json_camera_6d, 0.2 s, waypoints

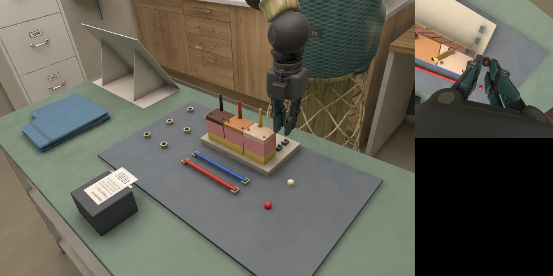R 197 -37 818, 10 81 58, 81 26 -52, 16. Base. Camera 618, -10 -81 -58
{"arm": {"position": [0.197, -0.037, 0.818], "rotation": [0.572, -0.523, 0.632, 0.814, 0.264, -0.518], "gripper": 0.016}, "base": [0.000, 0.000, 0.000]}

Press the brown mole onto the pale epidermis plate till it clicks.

{"arm": {"position": [0.160, -0.066, 0.806], "rotation": [0.618, -0.506, 0.602, 0.780, 0.293, -0.553], "gripper": 0.009}, "base": [0.000, 0.000, 0.000]}
